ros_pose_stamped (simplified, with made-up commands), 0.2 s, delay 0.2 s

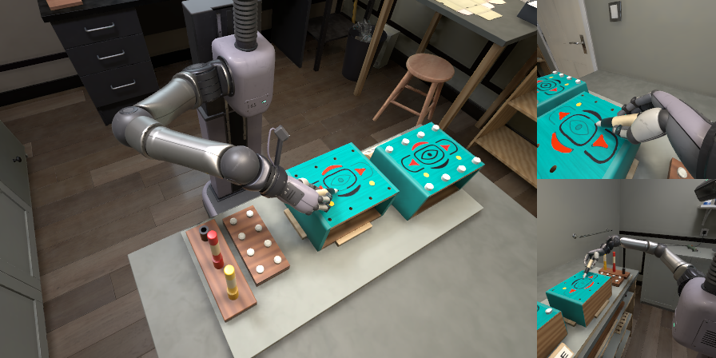R 561 -82 188, -14 74 -66, 98 17 -1, 11, tips 12 27 105, 19 52 105, 5 50 105, -9 36 47. Base. Camera 800 -374 708, -50 33 -80, 49 87 4
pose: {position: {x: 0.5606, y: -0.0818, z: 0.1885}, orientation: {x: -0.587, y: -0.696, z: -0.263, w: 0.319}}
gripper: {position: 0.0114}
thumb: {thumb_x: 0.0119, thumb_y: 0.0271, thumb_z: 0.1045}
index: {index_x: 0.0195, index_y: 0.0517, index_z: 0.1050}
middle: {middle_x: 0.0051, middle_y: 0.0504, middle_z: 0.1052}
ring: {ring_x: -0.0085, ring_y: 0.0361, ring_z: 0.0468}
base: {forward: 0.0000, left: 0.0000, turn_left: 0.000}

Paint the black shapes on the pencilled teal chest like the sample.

pose: {position: {x: 0.5639, y: -0.0601, z: 0.1881}, orientation: {x: -0.588, y: -0.696, z: -0.263, w: 0.317}}
gripper: {position: 0.0000}
thumb: {thumb_x: 0.0136, thumb_y: 0.0422, thumb_z: 0.0995}
index: {index_x: 0.0188, index_y: 0.0419, index_z: 0.1013}
middle: {middle_x: 0.0049, middle_y: 0.0447, middle_z: 0.1029}
ring: {ring_x: -0.0084, ring_y: 0.0359, ring_z: 0.0472}
base: {forward: -0.0001, left: 0.0001, turn_left: 0.000}
